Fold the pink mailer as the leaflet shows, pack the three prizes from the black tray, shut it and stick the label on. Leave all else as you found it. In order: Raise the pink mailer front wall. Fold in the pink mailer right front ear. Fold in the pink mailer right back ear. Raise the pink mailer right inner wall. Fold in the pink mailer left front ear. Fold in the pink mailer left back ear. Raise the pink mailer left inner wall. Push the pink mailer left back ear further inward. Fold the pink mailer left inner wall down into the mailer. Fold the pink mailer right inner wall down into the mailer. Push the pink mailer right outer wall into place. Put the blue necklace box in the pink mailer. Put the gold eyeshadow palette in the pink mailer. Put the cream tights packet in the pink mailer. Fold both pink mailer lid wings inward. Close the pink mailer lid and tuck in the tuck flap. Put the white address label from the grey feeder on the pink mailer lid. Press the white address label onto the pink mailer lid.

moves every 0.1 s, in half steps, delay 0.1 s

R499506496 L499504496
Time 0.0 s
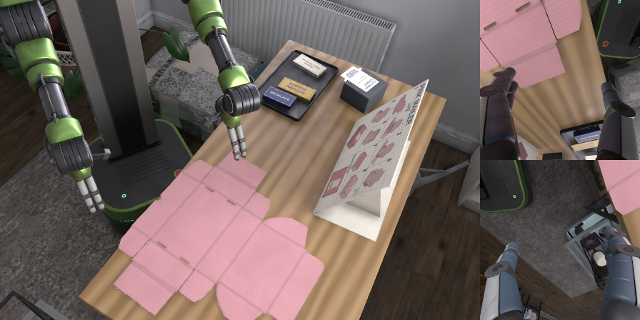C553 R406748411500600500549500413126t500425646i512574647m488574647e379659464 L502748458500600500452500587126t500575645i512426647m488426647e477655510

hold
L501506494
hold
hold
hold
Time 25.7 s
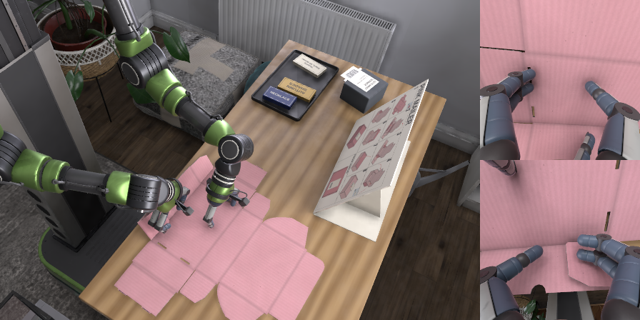C553 R463767399500600500445500416046t500467630i512532630m488530630e370699398 L498769406500600500445500417078t500548644i512455647m488452645e444695475

R519516447
R523518434
R516518433m500501500
R501520435
R481516442m500502501
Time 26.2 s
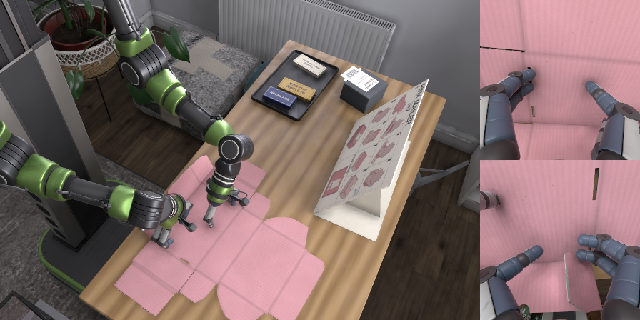C553 R466770388500600500445500416046t500467630i512532630m488530630e375699396 L498769406500600500445500417078t500548644i512455647m488452645e444695475

R460506449
R456496450
R478490445
R511484438
R546474429
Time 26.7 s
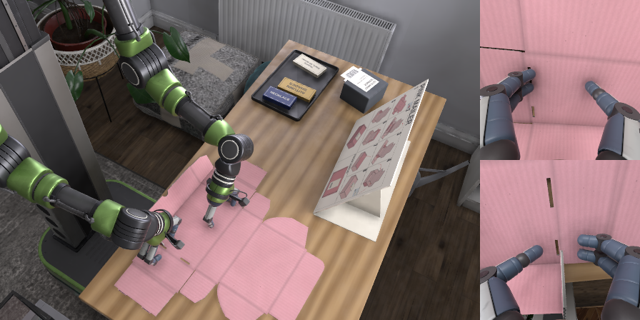C553 R459769376501600500445501416047t500467630i512532630m488531631e372699396 L498769406501600500445500417078t500548644i512455647m488452645e444695475

R567476419500500500500
R574494408504500497500
R573516402507500495500
R572530397511500494500
R563528408511500494500
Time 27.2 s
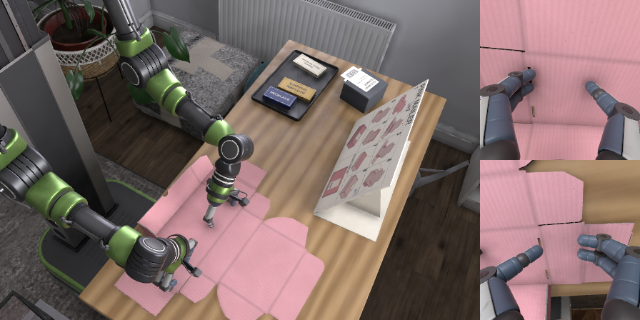C553 R473767357503600503445504416047t500467630i512532630m488532631e388696385 L498769406500600500445500417078t500548644i512455647m488452645e444695475

R542518439
hold
hold
hold
hold
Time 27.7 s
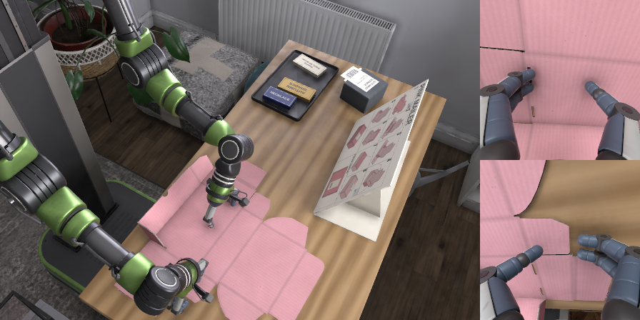C553 R480769347505600507446509417047t500467630i512532630m488532631e401690375 L498769406500600500445500417078t500548644i512455646m488451645e444695475

hold
R504506499
R506508499
hold
hold
hold
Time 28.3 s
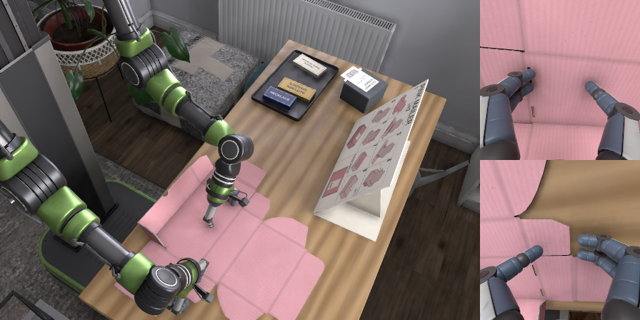C553 R480770347505600507445509417047t500467630i512532630m488532631e401690374 L498769406500600500445500417078t500548644i512455646m488451645e444695475

R504518497
R504530499
R507528505
R512518510
R512510516
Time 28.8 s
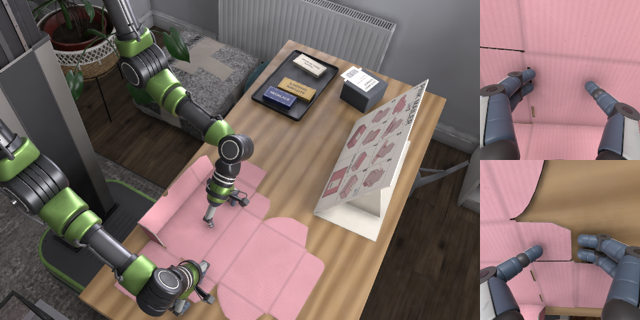C553 R480773348505600507445509417047t500467630i512532630m488532631e402689374 L498769406500600500445500417078t500548644i512455646m488451645e444695475

R514506516
R512506514
R512506512i500500501
R509504509
R507500507m500497500
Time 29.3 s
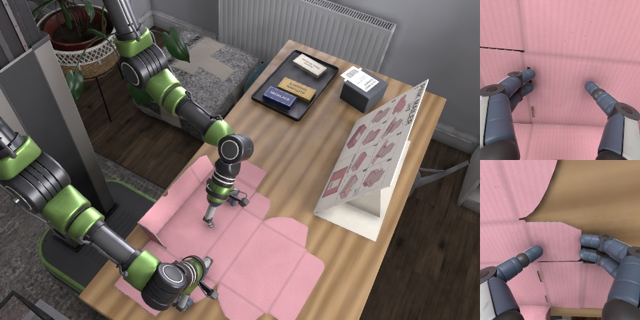C553 R482773350504600507445508417050t500467630i512535631m488535631e403689375 L497769406500600500445500417078t500548644i512455647m488451645e444695475

R507496505i500495500
R505492505m500495500
R505482505i500494499m500494499
R507474507i500493498m500493498
R510468513i500492498m500492498
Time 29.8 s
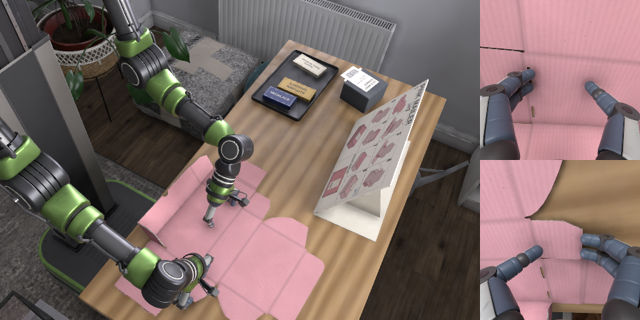C553 R483770351505600507445508417051t500467630i512536632m488536632e402689375 L497769406500600500445500417078t500548644i512455646m488451645e444695475

R512466516i500491498m500491498
R515466520i500491498m500491498
R515468522i500490497m500490498
R507476507m500490498
R494494487i500491498m500491498
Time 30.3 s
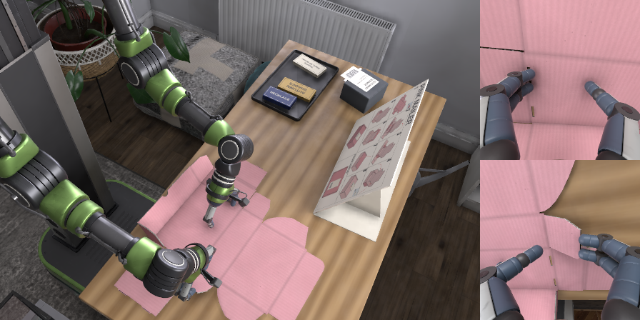C553 R484761353505600507445508417046t500467630i512530630m488530630e400691378 L497769406500600500445500417078t500548644i512455646m488451645e444695475

R481534466
R476568457i500502501m500502501
R484574470i500505502m500506502
R497558492i500506502
R515532518i500504501
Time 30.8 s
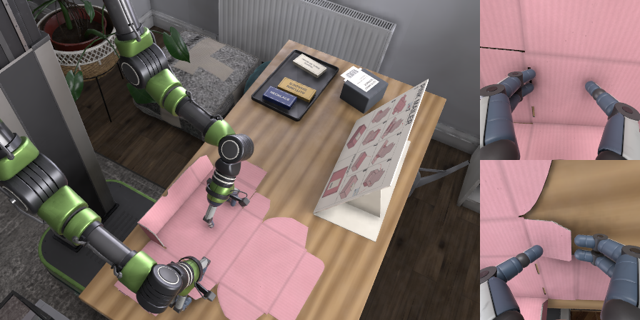C553 R481770348505600508445509417044t500467630i512529630m488529631e401690375 L498769406500600500445500417078t500548644i512455646m488452645e444695475

R528512536m500502500
R532486540
R534464538
R534452541
R540452553
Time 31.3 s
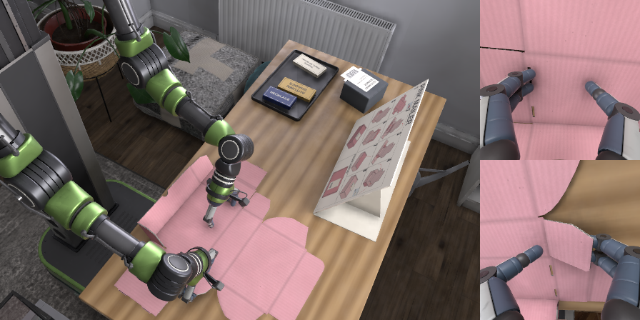C553 R486768355505600507445508417047t500467630i512532631m488532631e403689377 L498769406500600500445500417078t500548644i512455646m488452645e444695475

R544466564
R549486570
R549510570
R546530566i500499499
R538550555
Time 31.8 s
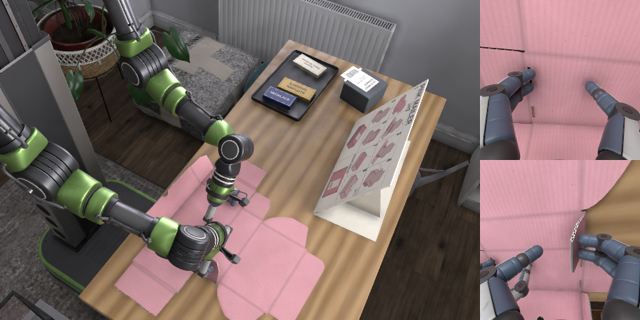C553 R496764371504600507445508417048t500467630i512532631m488532631e408688382 L498769406500600500445500417078t500548644i512455646m488452645e444695475

R531562544
R518548526
R509522509
R494486489i500500501
R484462472
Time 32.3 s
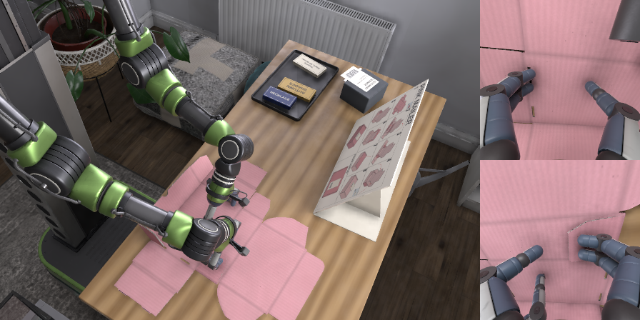C553 R500771376504600507445508417047t500467630i512532630m488532630e413686383 L498769406500600500445500417078t500548644i512455646m488451645e444695475

R473448455
R468454444
R463472439
R461484439
R452476450498498498500
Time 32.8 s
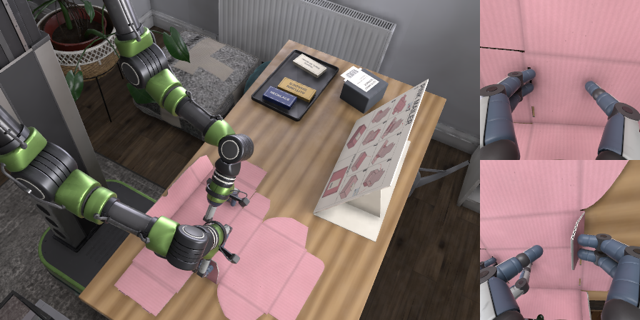C553 R493761366505600507445509417047t500467630i512532631m488532631e405689382 L498769406500600500445500417078t500548644i512455646m488452645e444695475

R442460460495498495500
R420466463495498493500
R403482460493500493500
R392498455493500493500
R390504453493502495500
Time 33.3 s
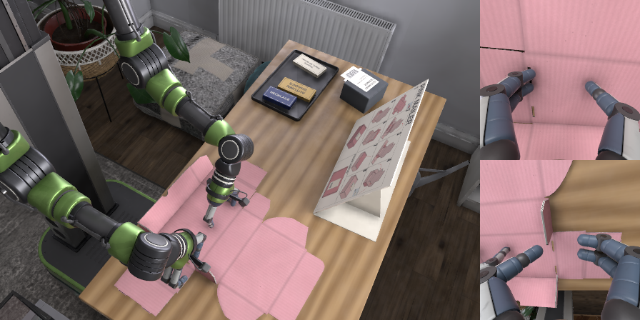C553 R477754356510599504447508416047t500467630i512532631m488532631e391695384 L498769406500600500445500417078t500548644i512455646m488452645e444695475

R390506453493504497500
R392510453
R399526456501504506500
R413548460508502511500
R444578474512500514500
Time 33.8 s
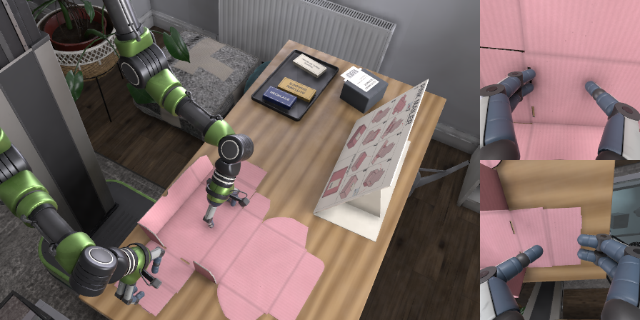C553 R452756346512599501445507417047t500467630i512532631m488532631e375699390 L498769406500600500445500417078t500548644i512455646m488452645e444695475

R476592485512496512500
R495572495507496509500
R502538498
hold
hold
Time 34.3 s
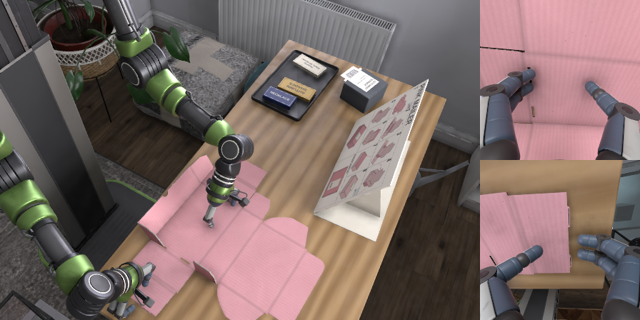C553 R446770344505600508446509417047t500467630i512532631m488532631e377698386 L498769406500600500445500417078t500548644i512455646m488452645e444695475

hold
R500518498
R500530498
R503530504
R510518511
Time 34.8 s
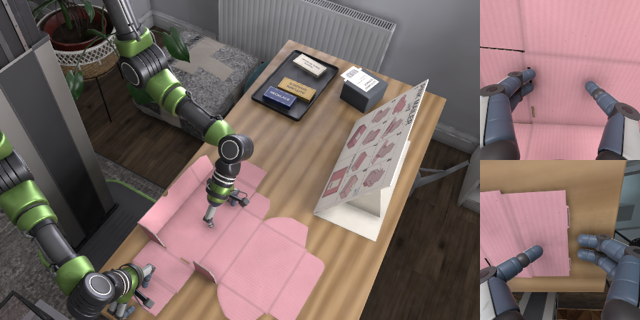C553 R446773344505600507446509417047t500467630i512532631m488532631e378698386 L498769406500600500445500417078t500548644i512455646m488452645e444695475

R512508516
R513506518
R512506516
R510506513
R507504509
